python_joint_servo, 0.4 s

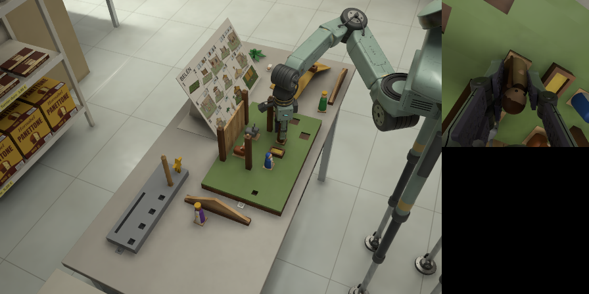R joints 54 107 -79 130 -70 87 47, 567 89 82, 0 1 -100, -50 87 1, 25. Torso joints 603. Base. Camera 247 1063 1142, 34 -58 -74, -89 -44 -7
arm.servo_j([0.941, 1.869, -1.380, 2.267, -1.216, 1.517, 0.826])
arm.gripper.move(0.025)
torso.move(0.603)
base.move(0.000, 0.000, 0.000)

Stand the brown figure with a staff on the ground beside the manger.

arm.servo_j([0.939, 1.862, -1.402, 2.275, -1.237, 1.503, 0.830])
arm.gripper.move(0.000)
